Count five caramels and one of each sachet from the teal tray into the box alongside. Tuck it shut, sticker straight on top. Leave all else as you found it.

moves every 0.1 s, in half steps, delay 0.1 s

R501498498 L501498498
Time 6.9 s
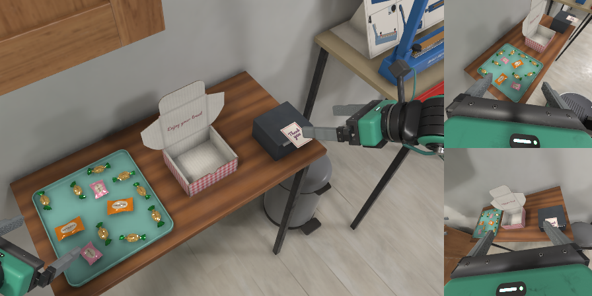C555 R547644371428552546566528570110e650683354 L422659316523567570590513458110e404680205

B501495501
B503483502
B505467504
B506456505
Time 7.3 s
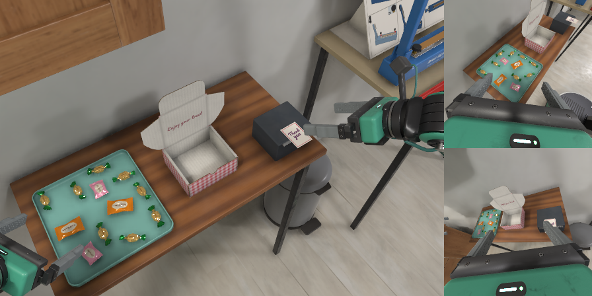C555 R550644375428552546565528570110e654683359 L426659319523567571590513458110e410680209

B507451506
B507454506
B506463505
B503477503
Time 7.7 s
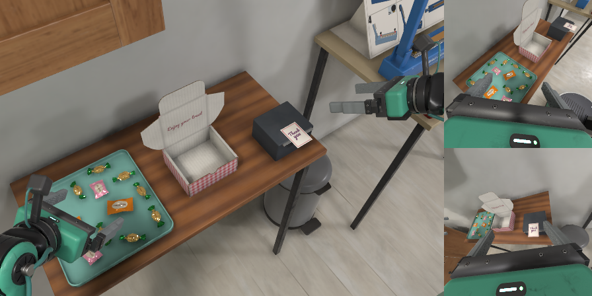C555 R564644389427552544564529571110e667683374 L441658331522567571591513460110e425680219

R496496492
hold
hold
hold
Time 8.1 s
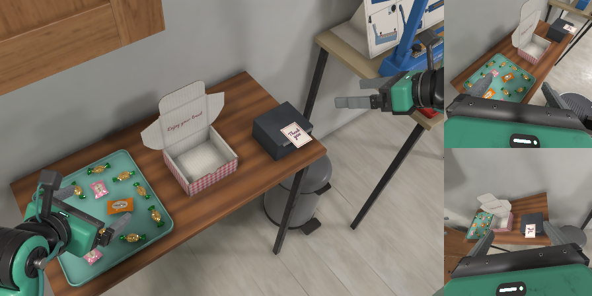C555 R564644389427552544564528572110e668683376 L441659331522567571591513460110e427680220

hold
hold
hold
hold
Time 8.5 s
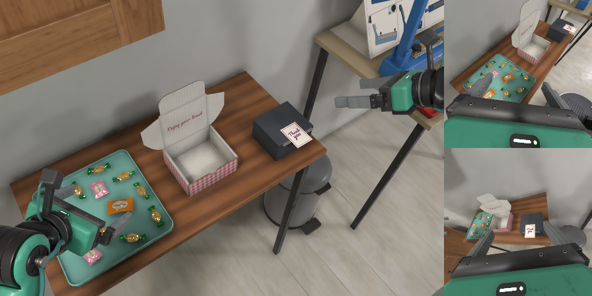C555 R565644390427552544564528571110e668683376 L442659332522567571591513460110e427680220

R501500498 L501500498
R503510499e498514499 L503510499e501514503
R503526499e498530499 L503526499e501528503
R501540498e501540498 L501540498e500540500
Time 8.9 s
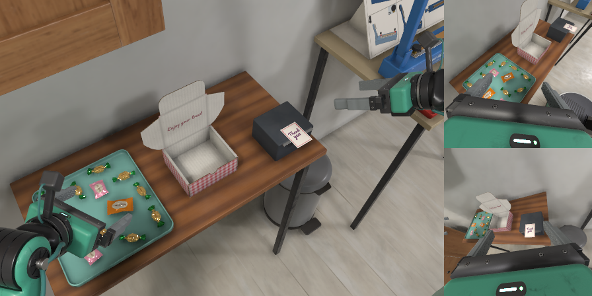C555 R565647390427552544564528571110e668686375 L442662332522567571591513460110e427683220

R501546498e503544497 L501546498e501544498
R501544498e501544498 L501544498e500544500
R503540499e498544499 L501542498e501542503
R503538499e498542499 L501538498e501540504
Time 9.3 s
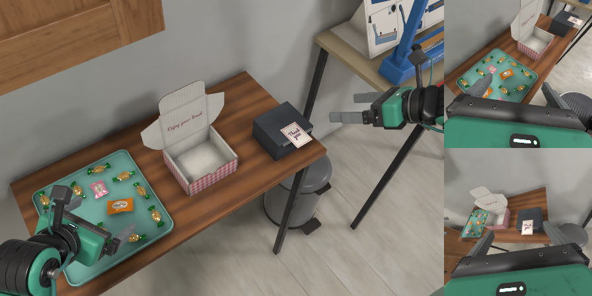C555 R565658390427552544564528571110e669696375 L441672331522567571591513460110e427692219

R501538498e498540499 L503536499e501540504
R501536498e497538501 L503536499e499538502
R501536498e497538501 L501536498e499540502
R503534499e497538503 L501534498e498538506
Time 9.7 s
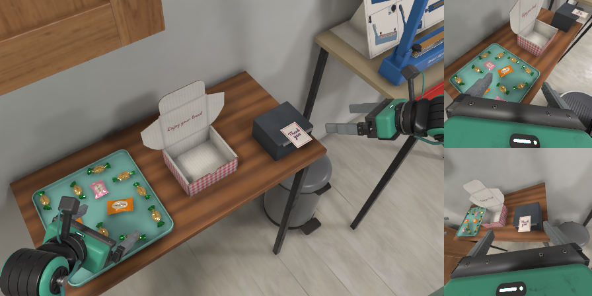C555 R565666390427552544564528571110e669705375 L441681331522567571591513460110e427701219

R503522499e491530508 L501522498e497534510
L501508498
hold
hold
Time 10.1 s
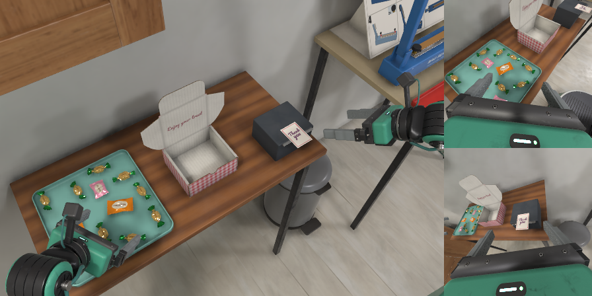C555 R565669390427552544564528571110e668708376 L441684332522567571591513460110e427705220

R501502498
hold
L499500502500498500495
L490502512503490499500
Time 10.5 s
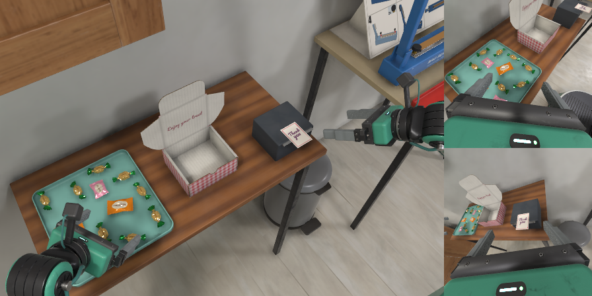C555 R565669390427552544564528571110e668708376 L441684332521567571591513461105e427705220

L481504521503480497493
L474508529505472497500
L468508534505468497493
L468510536505468497500
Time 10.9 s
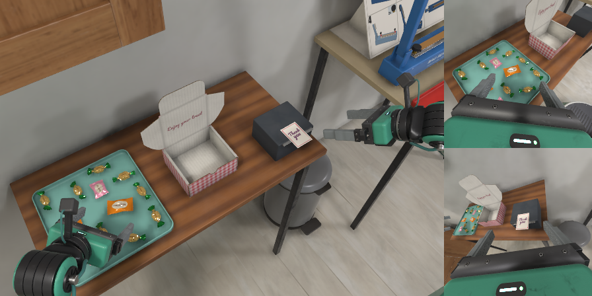C555 R565670390427552544564528571110e668708376 L435686338509565576597511479091e427707223

L465508537505468497492
L466510535505466497500
L466510535507466498493
L466510535507466498500
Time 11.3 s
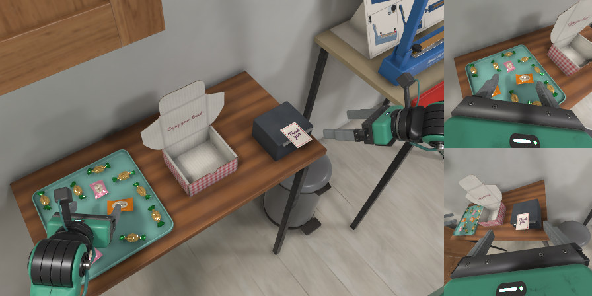C555 R565670390427552544564528571110e668708376 L427688346491562578599509505076e428709228

L466510533506466495492
L466510533506466495500
L466508533505466497493
L466508533505466497500
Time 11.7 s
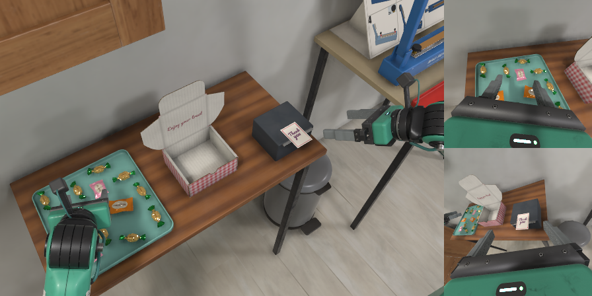C555 R565670390427552544564528571110e668708376 L420691354472559576595505530061e430711236

L467510531505468497493
L467510531505468497500
L468508530505468497496
L474506523504474499500
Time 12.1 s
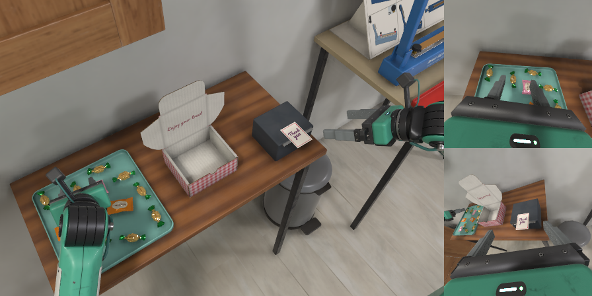C555 R565670390427552544564528571110e668708376 L412694362456558569585501553050e433713246

L482504515504482499500
L492502506503490499500
hold
L501498498
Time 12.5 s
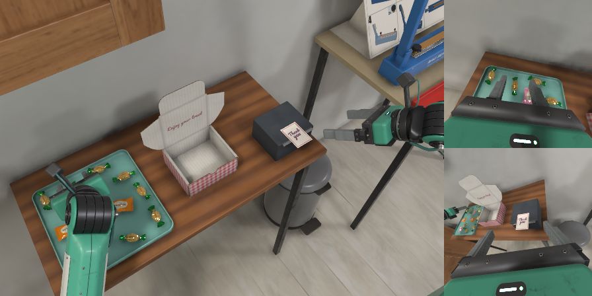C555 R565670390427552544564528571110e668708376 L410694364451557566580500560050e434713250

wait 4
L501496496
hold
L501498498
hold
L501498498500500500491
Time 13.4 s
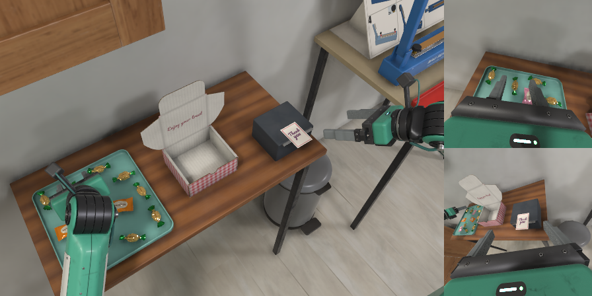C555 R565670390427552544564528571110e668708376 L410694364451557566580500560050e434713250

L497510501500498500500
L493530508500496500500
L489544513500494500500
L487546515
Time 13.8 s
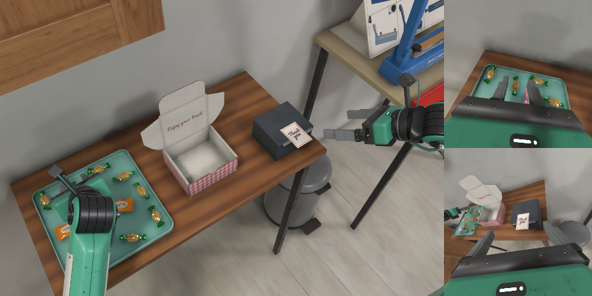C555 R565670390427552544564528571110e668708376 L408700366449557564578500562041e435715250

L488544513502496501500
L490542512500494500500
L493528508
L497508503
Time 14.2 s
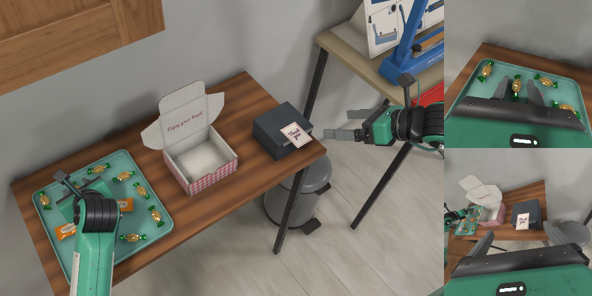C555 R565670390427552544564528571110e668708376 L406709369447557562576500565041e437719251

L499500497
L501498496502500501473
L501498498
hold
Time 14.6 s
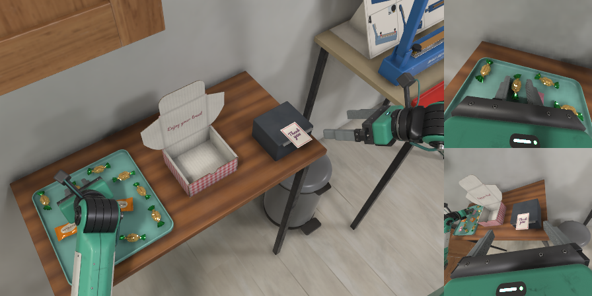C555 R565670390427552544564528571110e668708376 L406710369447557563576500565019e437719251

hold
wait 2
L509468492496502499500
L521438488491504495500
L547428492488508492500
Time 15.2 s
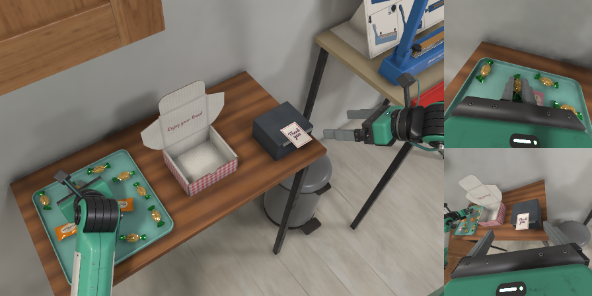C555 R565670390427552544564528571110e668708376 L407705368448558562577500564018e436715252

L576438499486510491500
L594458507488510492500
L606476515488510492500e511478550
L610488518488508492500e506464548
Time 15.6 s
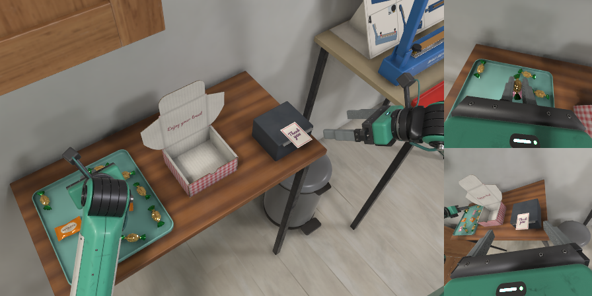C555 R565670390427552544564528571110e668708376 L424694369456567560581501558018e437709262

L611488521488508492500e502450547
L608490522488510492500e506446548
L607490526486510491500e512446554
L604492531488508492500e517444558
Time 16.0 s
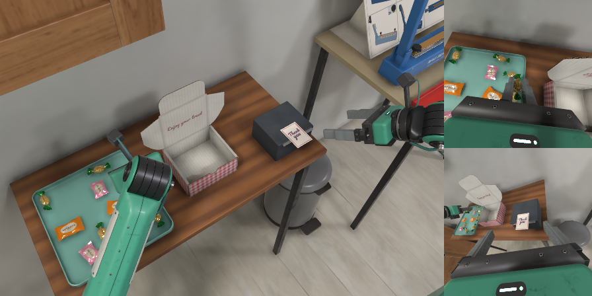C555 R565670390427552544564528571110e668708375 L449692374464575556585502553018e438698273

L602494535488508492500e530458564
L601496539488508492500e545474571
L600500542488510490500e547470570
L597512546488510490500e544468560
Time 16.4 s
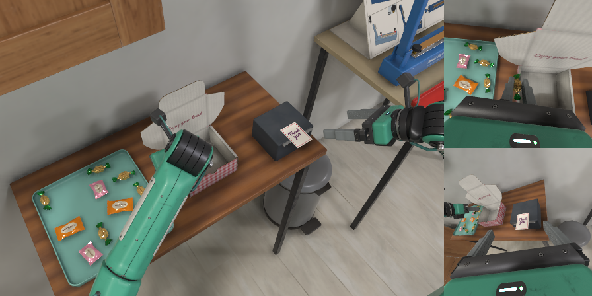C555 R565670390427552544564528571110e668708375 L471691383472582550588501547018e446690287

L585526544488510492500e548482555
L559550538
L532566531499502497500
L510568522
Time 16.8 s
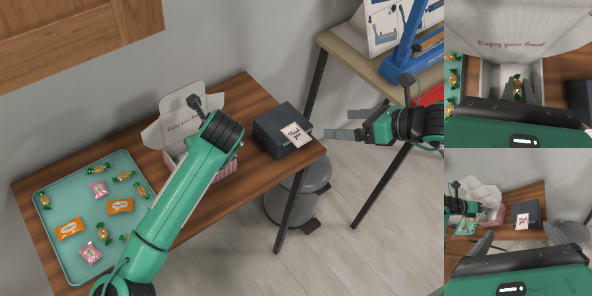C555 R565670390427552544564529571110e668708376 L488700393478587545591501542018e455690296

L498556514503500499516
L496532505
L498508499500500500500
hold
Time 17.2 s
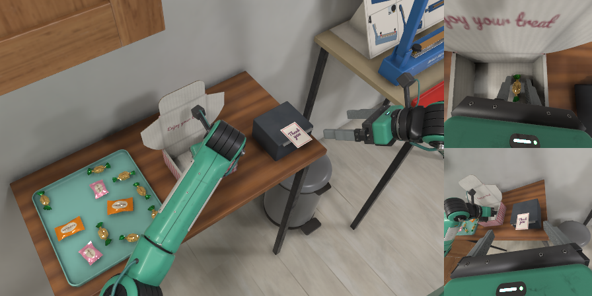C555 R565670390427552544564529571110e668708376 L488710396479587546591500542034e456694295

hold
hold
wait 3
L499498496
hold
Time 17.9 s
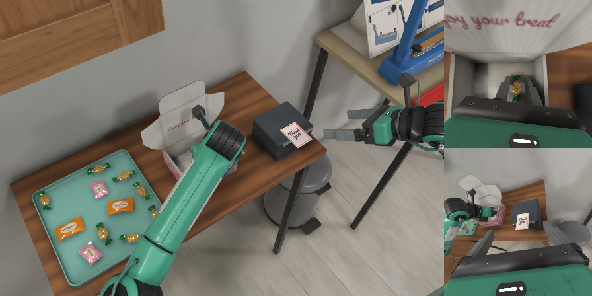C555 R565670390427552544564529571110e668708376 L488710396479587545591500542034e456694295

hold
hold
L501468490
L502438482
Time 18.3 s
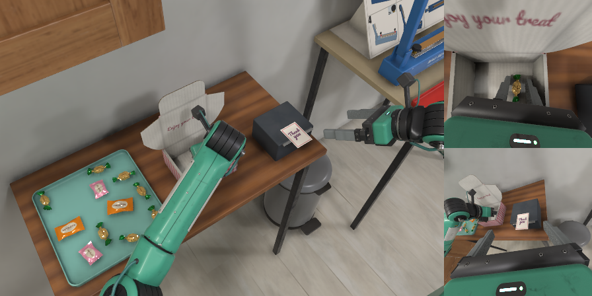C555 R565670390427552544564529571110e668708376 L488708395479587545591500542034e455693295

L490422465502500501500
L474426450503498503504
L453448437509494505500
L436472429513492506500
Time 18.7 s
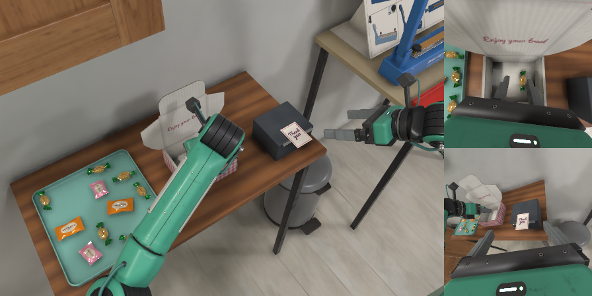C555 R565670390427552544564529571110e668708376 L483693385476584548590501544038e448687290

L425492426513492506500
L425500426512492508504
L425506426510492507500e451526415
L424504428511492506503
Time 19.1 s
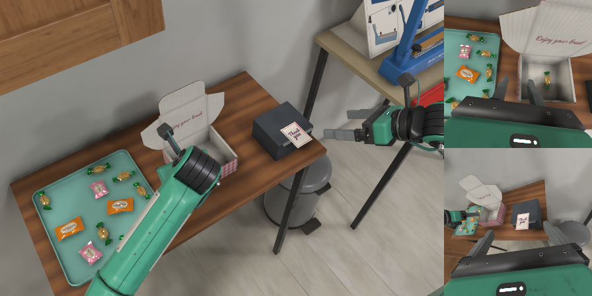C555 R565670390427552544564529572110e668708375 L466692369468578554587501549042e436691272

L424504428511492506500
L425504426512492508500
L423504425512492508500
L425504426512492508504
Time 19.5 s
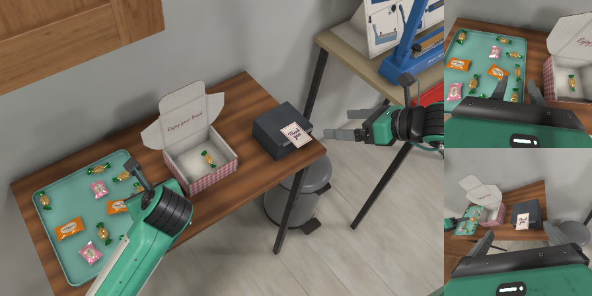C555 R565670390427552544564529572110e668709376 L449693353461571559584501555045e427695249

L426502428512492508500
R501498498 L428504431511492506500
L439502441509494505500
L456502454507496504500
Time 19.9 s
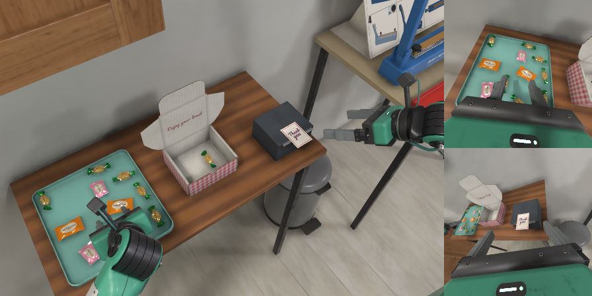C555 R565669390427552544564528572110e668708376 L434694338454563562581500559049e424695226

L478500476
hold
L500498500
hold
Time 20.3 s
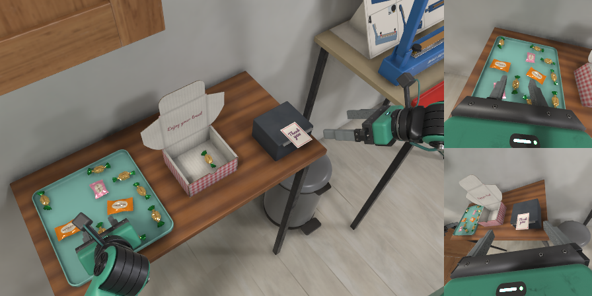C555 R565670390427552544564528571110e668708376 L431695336453562563580500560049e424695221

L500500500500500500486
L498518506500502500500
L494536511500504500500
L489544513500504500500
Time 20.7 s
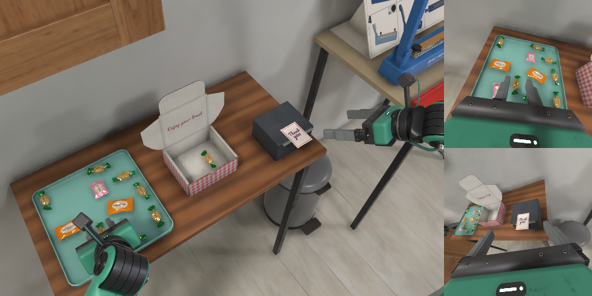C555 R565669390427552544564528571110e668708376 L430699337454562563581500559035e424697221

L489546513502504501500
L491542514502506501500
L492536512
L496520505500502500500
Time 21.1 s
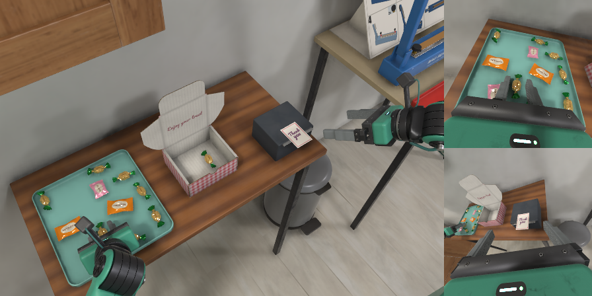C555 R565669390427552544564528571110e668708376 L427708340456562565583500556035e425701219

L500504500
hold
L501498498500500500480
hold
